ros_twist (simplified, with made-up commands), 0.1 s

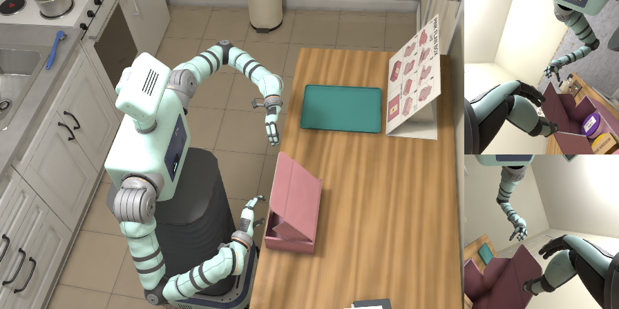R 370 -132 1123, 43 72 -55, -9 64 77, 56, tips 12 5 105, 18 73 105, 3 73 105. L 374 144 1115, 29 -59 -75, 0 78 -62, 43, tips 12 -12 105, 18 -67 106, 3 -67 105. Base. Camera 601 -829 2454, -22 54 -81, 97 20 -13

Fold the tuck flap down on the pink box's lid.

right_twist: {linear: {x: 0.000, y: 0.000, z: 0.000}, angular: {x: 0.00, y: 0.00, z: 0.00}}
right_gripper: {position: 0.056}
right_thumb: {thumb_x: 0.000, thumb_y: 0.000, thumb_z: 0.000}
right_index: {index_x: 0.000, index_y: 0.000, index_z: 0.000}
right_middle: {middle_x: 0.000, middle_y: 0.000, middle_z: 0.000}
left_twist: {linear: {x: -0.007, y: -0.142, z: 0.031}, angular: {x: -0.73, y: -0.52, z: -0.01}}
left_gripper: {position: 0.053}
left_thumb: {thumb_x: 0.000, thumb_y: 0.023, thumb_z: 0.000}
left_index: {index_x: 0.000, index_y: -0.025, index_z: 0.000}
left_middle: {middle_x: 0.000, middle_y: -0.020, middle_z: 0.000}
cmd_vel: {linear: {x: 0.000, y: 0.000}, angular: {z: 0.00}}
